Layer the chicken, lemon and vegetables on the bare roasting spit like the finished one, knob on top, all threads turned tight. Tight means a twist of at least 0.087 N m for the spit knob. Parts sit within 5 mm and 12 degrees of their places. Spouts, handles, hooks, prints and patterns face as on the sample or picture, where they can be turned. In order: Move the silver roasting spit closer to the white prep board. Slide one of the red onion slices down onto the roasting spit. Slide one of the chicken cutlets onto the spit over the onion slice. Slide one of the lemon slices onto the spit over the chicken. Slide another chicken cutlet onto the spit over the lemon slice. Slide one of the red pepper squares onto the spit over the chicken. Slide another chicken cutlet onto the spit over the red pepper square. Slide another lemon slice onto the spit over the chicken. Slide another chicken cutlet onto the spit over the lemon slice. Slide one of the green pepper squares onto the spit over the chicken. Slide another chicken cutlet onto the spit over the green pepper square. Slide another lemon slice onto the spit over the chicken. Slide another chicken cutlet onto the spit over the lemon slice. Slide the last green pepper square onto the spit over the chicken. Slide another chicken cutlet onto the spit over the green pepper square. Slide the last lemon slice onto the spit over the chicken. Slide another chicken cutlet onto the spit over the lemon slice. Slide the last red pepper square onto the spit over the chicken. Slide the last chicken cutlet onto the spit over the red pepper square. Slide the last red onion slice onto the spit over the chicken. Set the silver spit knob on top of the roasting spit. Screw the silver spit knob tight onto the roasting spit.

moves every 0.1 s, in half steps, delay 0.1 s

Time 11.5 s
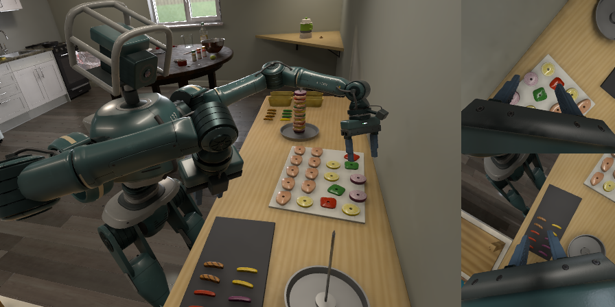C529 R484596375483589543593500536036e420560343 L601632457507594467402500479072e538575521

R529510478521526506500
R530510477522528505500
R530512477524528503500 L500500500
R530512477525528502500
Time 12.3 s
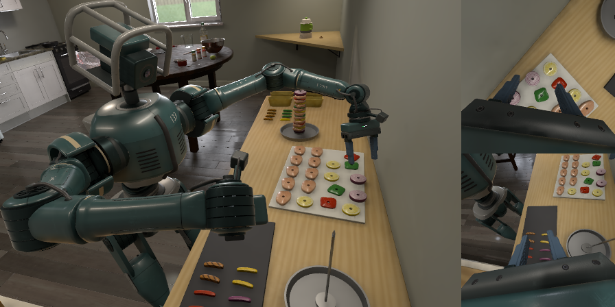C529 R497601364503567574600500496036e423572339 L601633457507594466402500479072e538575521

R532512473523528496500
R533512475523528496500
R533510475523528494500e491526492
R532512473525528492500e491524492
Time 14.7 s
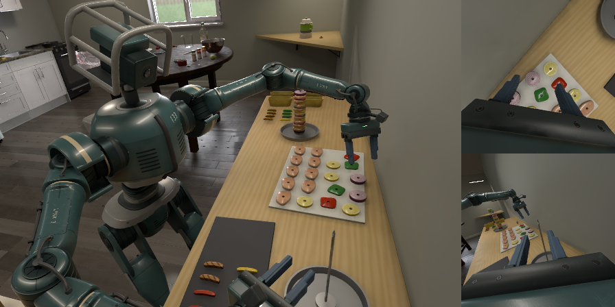C529 R524612341574503568568500426036e416600335 L601633457507594466402500479072e538575521

R531514531
R547522547
R557526552e545512517
R560528556e546510521
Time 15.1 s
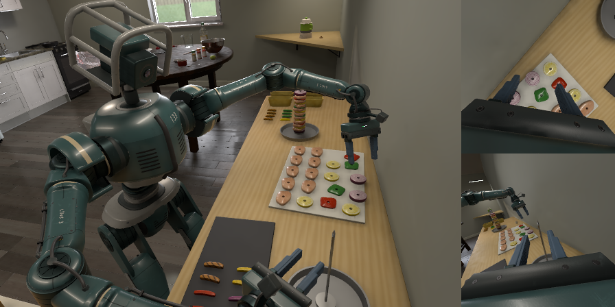C529 R533616350573503568568500427036e423603338 L601633457507594466402500479072e538575521

R556524555
R554520552
R550512547
R546508542
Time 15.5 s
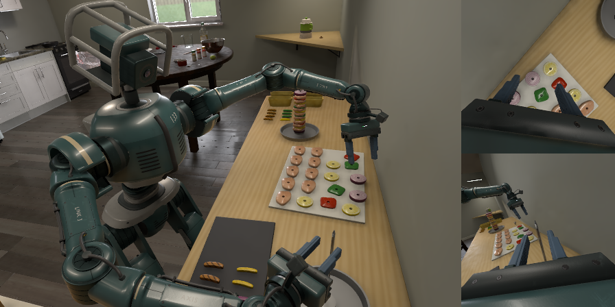C529 R544620360573503568568500427036e431605341 L601633457507594466402500479072e538575521

R538506536
R530502527
R521500519
R512498511
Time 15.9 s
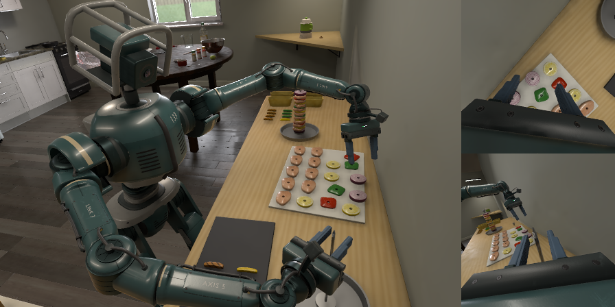C529 R552621367573504568568500426036e440606347 L601633457507594466402500479072e538575521

hold
R500500500
hold
R500500500500500500496
hold
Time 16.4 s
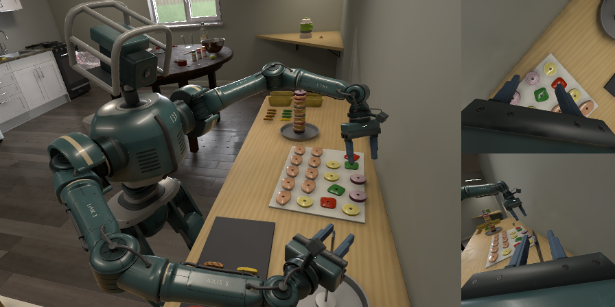C529 R552621368574504568568499426036e440606347 L601633457507594466402500479072e538575521

R500500500500500500496
hold
R500500500500500500496
hold
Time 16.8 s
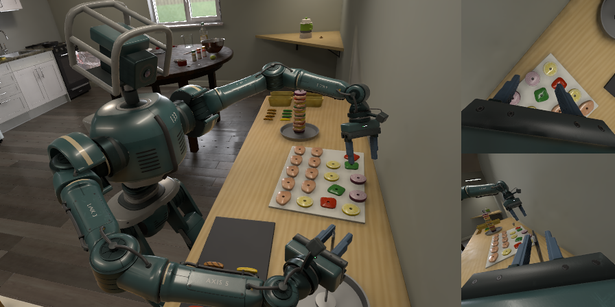C529 R552621368574504568568499426025e440606347 L601633457507594466402500479072e538575521

R500500500500500500496
hold
R500500500500500500496
hold
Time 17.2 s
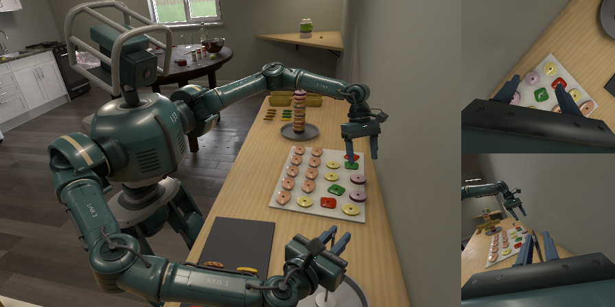C529 R552621368574504568568500426020e440606347 L601633457507594466402500479072e538575521

R500500500500500500496
hold
R500500500500500500497
hold
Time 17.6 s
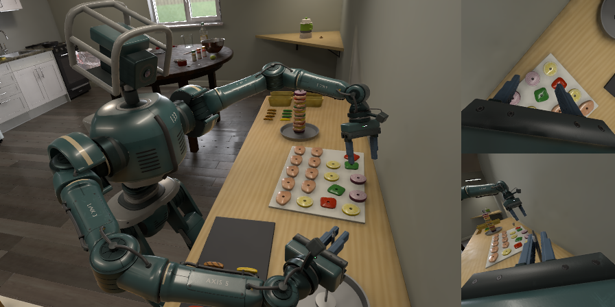C529 R552621368574504568568500426009e440606347 L601633457507594466402500479072e538575521

R500500500500500500497
hold
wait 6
R500496500
R500480500
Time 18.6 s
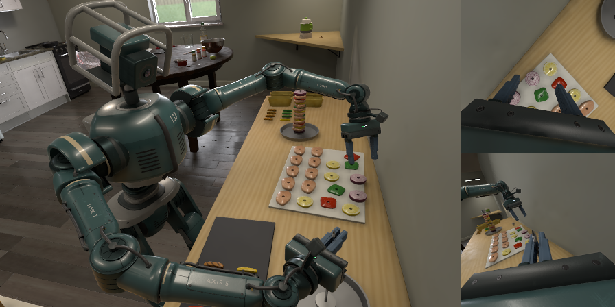C529 R552621368574504568568499426005e440606347 L601633457507594466402500479072e538575521

R500462503
R501448517
R503452534
R506468560e499480496
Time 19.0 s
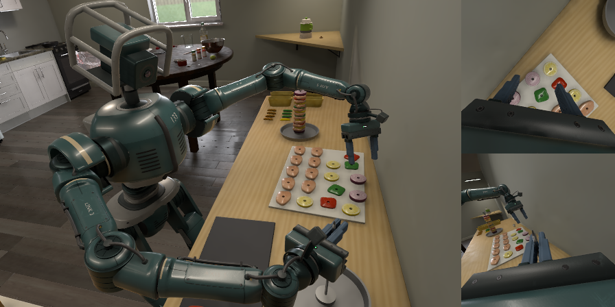C529 R553615370574504567568499426005e439603346 L601634457507594466402500479072e538575521

R508480582e503490500
R510488596e511500507
R511492598501500502500e517500511
R510498596e519498513
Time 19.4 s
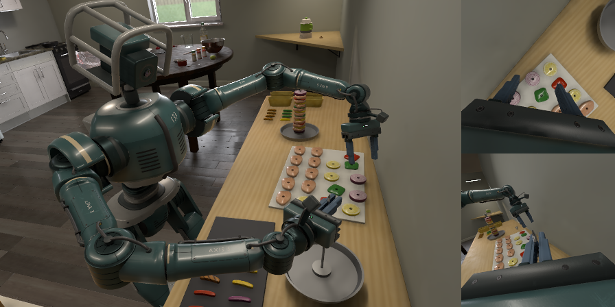C529 R555612390574503568568500426005e441602347 L602633457507594466402500479072e538575521

R509500594e521502516
R508502587e524506519
R507502577e522508520
R505502553e518502516
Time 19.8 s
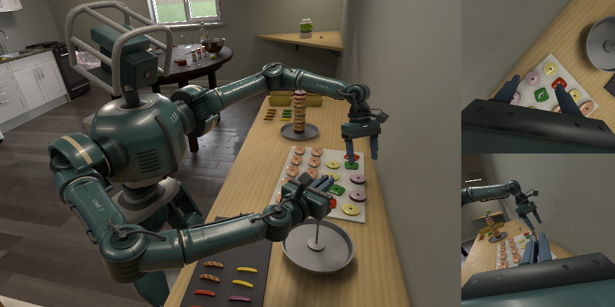C529 R558613409574503567568500426005e446604351 L602634457507594466402500479072e538575521

R503502531e511498509
R499510514e504504505
R498518504e504512505
R500522500e501514504
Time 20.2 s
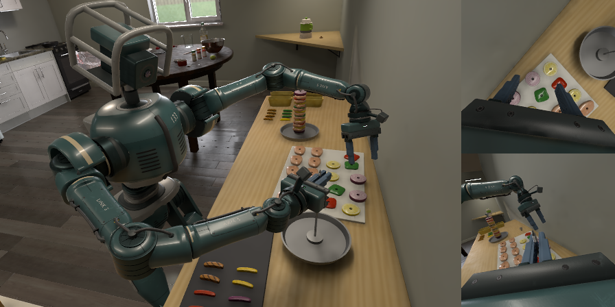C529 R558615414574504567567500426005e447605353 L602634457507594466402500479072e538575521

R500522500e501514504
R497520500e500514503
R497514500e500512503
R498506501e501504502
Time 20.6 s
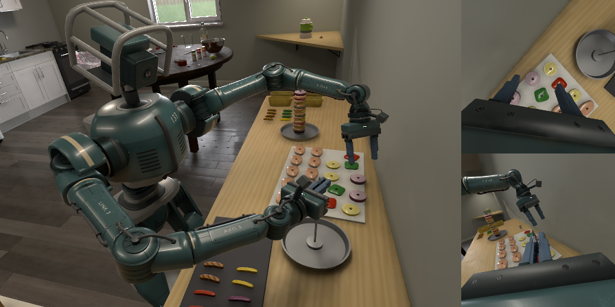C529 R558621414574504568568500426005e447609354 L602634457507594466402500479072e538575521

Re500498500
hold
hold
R499502498501500502539
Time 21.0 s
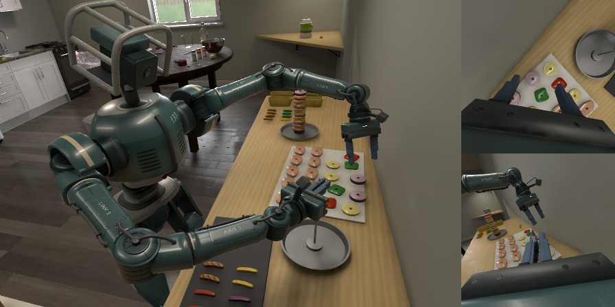C529 R558621414574504567568499426005e447610354 L601634457507594466402500479072e538575521

hold
R500504500500500500500
hold
hold
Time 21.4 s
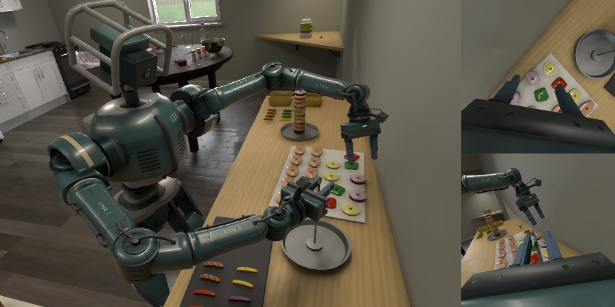C529 R558621414574503567568500426036e447610354 L601634457507594466402500479072e538575521

hold
hold
hold
R496500498
R482500484
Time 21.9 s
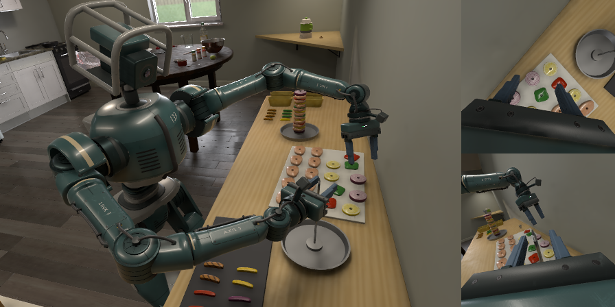C529 R558621414574504568568500426044e447610354 L601634457507594466402500479072e538575521

R466500469
R453496453
R443490448
R436482442e435478453
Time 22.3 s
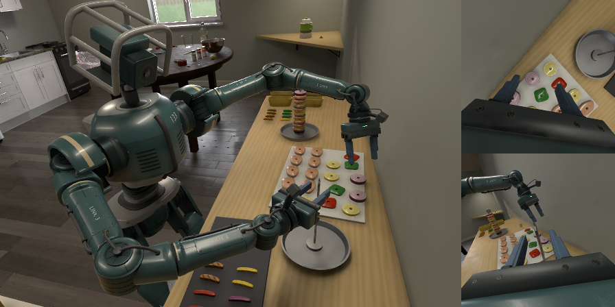C529 R548620405574504567567500426044e437610346 L601633457507594466402500479072e538575521

R433476439e430470454
R434472440
R437474443
R451480457
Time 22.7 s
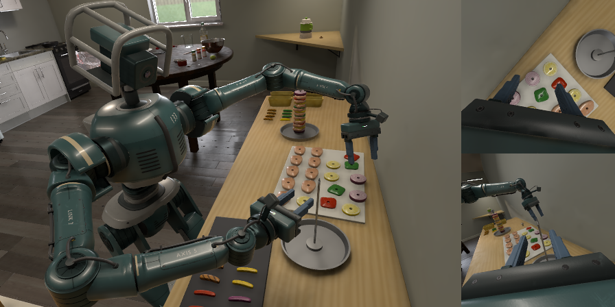C529 R535615393574504567567500426044e425605339 L601634457507594466402500479072e538575521

R470488473
R488494489
hold
hold
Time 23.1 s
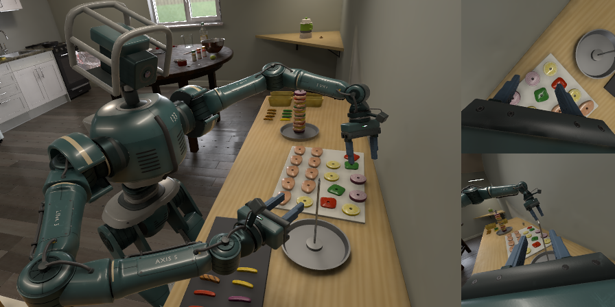C529 R530613388574504567567500426044e417603335 L601633457507594466402500479072e538575521

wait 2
L503524500500500500497
L504552502500500500497
L504578502
L505592503
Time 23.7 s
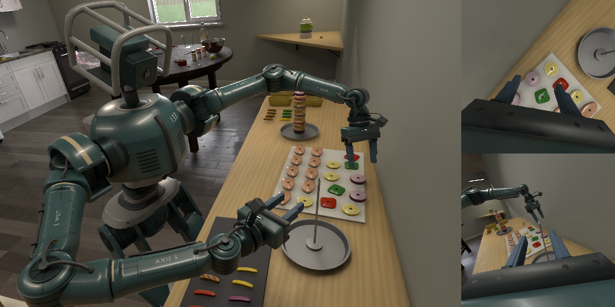C529 R530613388574503567568500426044e417603335 L602639457507594466402500479069e539577521

L505598503
L506586500
L504564502
L503538500
